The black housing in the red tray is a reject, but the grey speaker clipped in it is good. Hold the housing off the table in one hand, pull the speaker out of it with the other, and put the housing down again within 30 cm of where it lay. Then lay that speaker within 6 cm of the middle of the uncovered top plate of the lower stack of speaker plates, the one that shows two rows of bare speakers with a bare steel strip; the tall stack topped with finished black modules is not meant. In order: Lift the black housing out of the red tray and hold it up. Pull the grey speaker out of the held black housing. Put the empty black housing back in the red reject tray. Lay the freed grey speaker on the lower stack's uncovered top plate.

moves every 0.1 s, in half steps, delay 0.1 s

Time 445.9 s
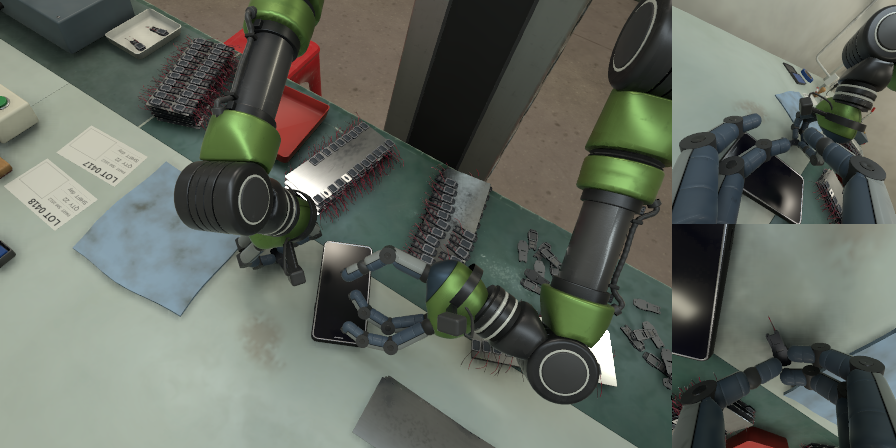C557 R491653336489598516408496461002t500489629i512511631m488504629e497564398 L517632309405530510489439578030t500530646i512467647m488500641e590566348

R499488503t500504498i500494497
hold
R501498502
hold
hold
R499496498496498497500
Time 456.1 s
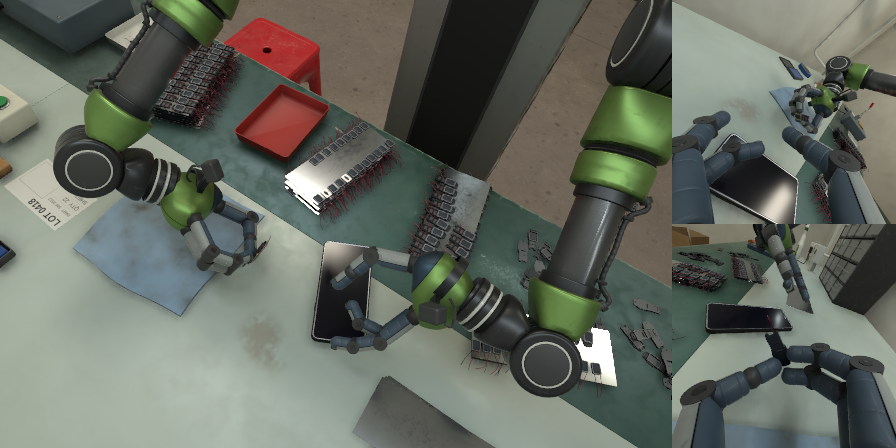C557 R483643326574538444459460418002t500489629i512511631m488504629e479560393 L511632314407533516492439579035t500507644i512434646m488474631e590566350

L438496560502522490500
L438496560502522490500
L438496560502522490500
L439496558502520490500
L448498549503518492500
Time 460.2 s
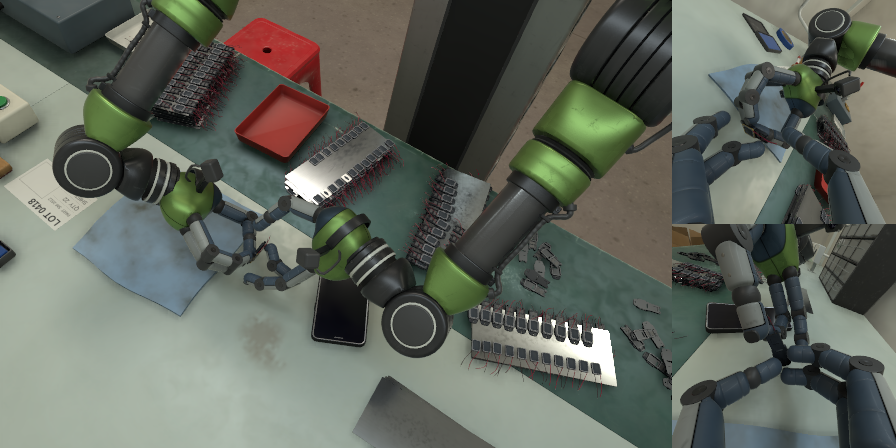C557 R483643326574538444459460418001t500489629i512512631m488503629e479560393 L487634333414536536503434575035t500507644i512434646m488474631e578564342

hold
hold
L501500502503502501500
hold
hold
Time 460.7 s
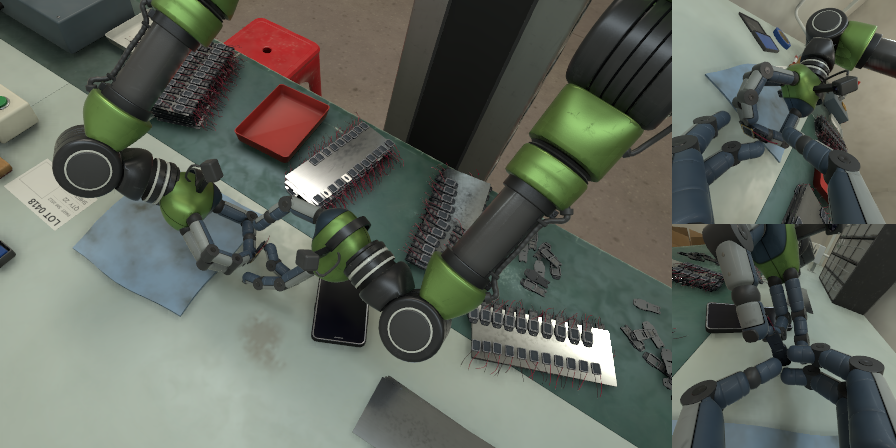C557 R483643326574538444459460418001t500489629i512512631m488503629e479560393 L487634333414535538505433574035t500507644i512434646m488474631e576563340

hold
hold
Lt500489495
Lt500488494
hold
hold
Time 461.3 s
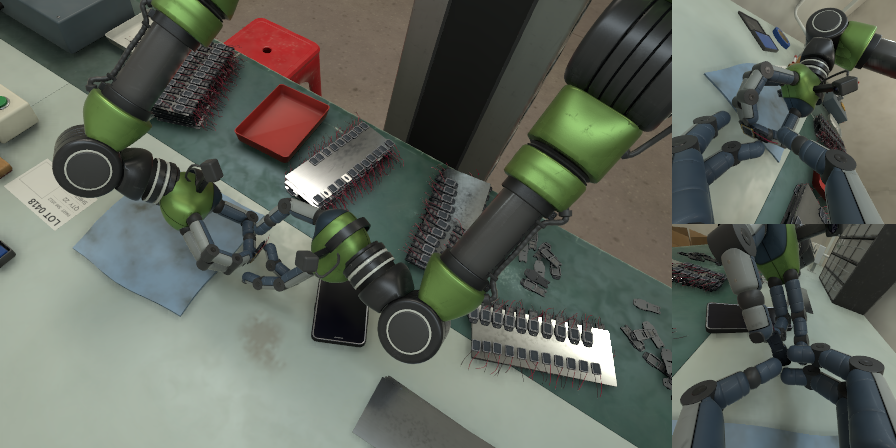C557 R483643326574538444459460418001t500489629i512512631m488503629e479560393 L487634333414534538505432574026t500497639i512434646m488474631e576563339

hold
hold
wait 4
L500496500
hold
hold
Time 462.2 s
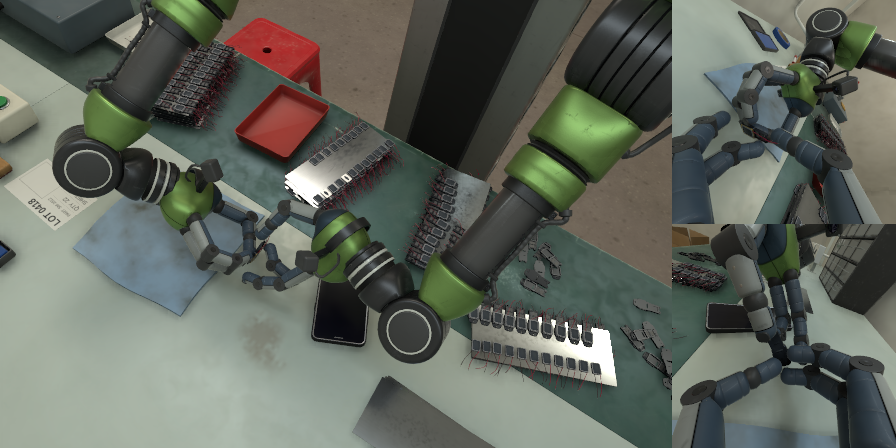C557 R483643326574538444459460418001t500489629i512512631m488503629e479560393 L487634333414534538505432574024t500495638i512434646m488474631e576563340

L501496502
hold
hold
hold
Lt500496497
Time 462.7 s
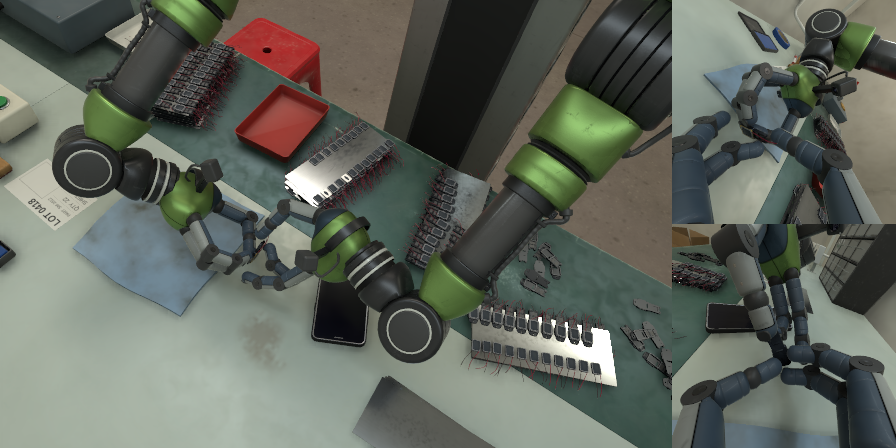C557 R483643326574538444459460418001t500489629i512512631m488503629e479560393 L487634333414534538505432574024t500495638i512434646m488473631e576563340

Lt500493495
Lt500492494
Lt500493494
hold
Ri500493496 Lt500497497
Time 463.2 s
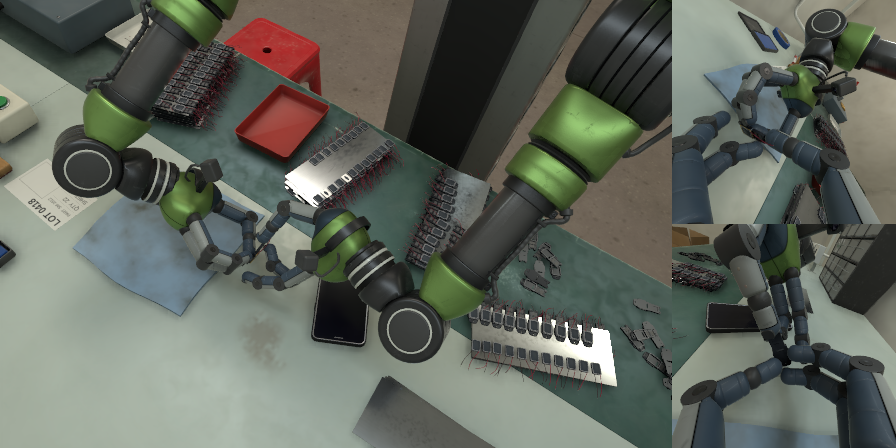C557 R483643326574538444459460418001t500490629i512512632m488503629e479560393 L487634333414535538505433574020t500490634i512434646m488472630e576563340

Rt500504498 Lt500499500
Rt500503499 Lt500502502
Lt500504504
Lt500504504
Lt500503502
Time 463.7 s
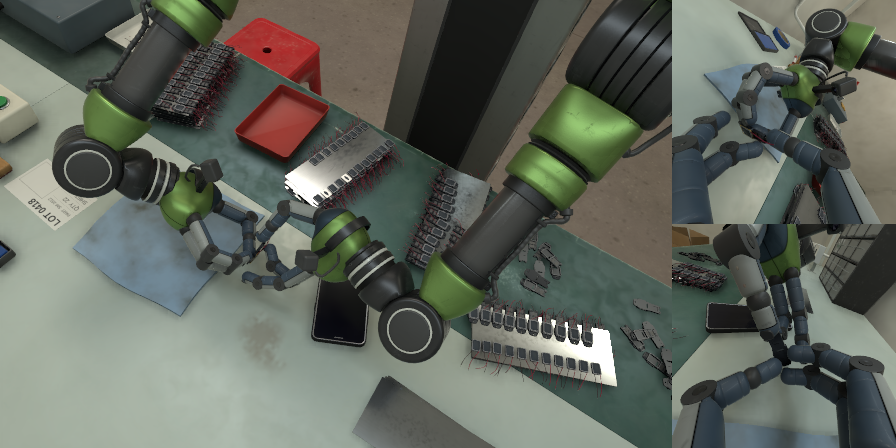C557 R483643326574538444459460418001t500489629i512512631m488503629e479560393 L487634333414535538505433574023t500493637i512434646m488473630e576563340

Lt500501500
Lt500498498
hold
Lt500494495
Lt500491492
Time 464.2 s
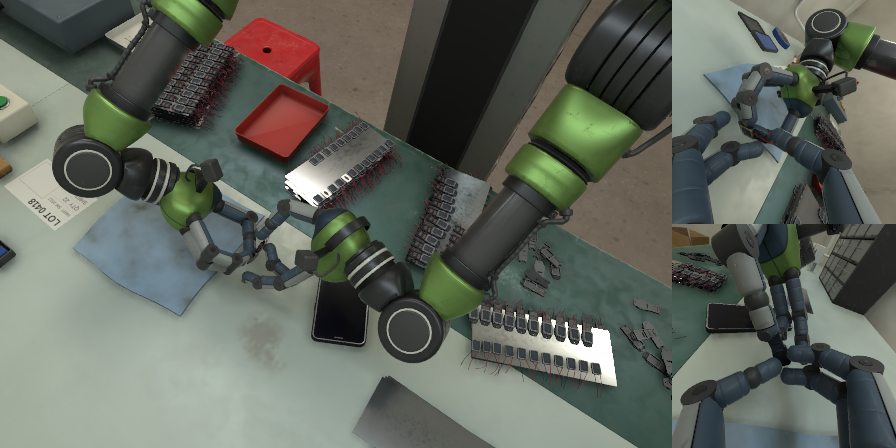C557 R483643326574538444459460418001t500489629i512512631m488503629e479560393 L487634333414534538505432574023t500494637i512434646m488473630e576563340

Lt500489490
Rt500504498 Lt500489490
Rt500505497i500492495m500499499
Rt500506497i500491495m500498499 Lt500492494
Rt500506497i500489494 Lt500495497
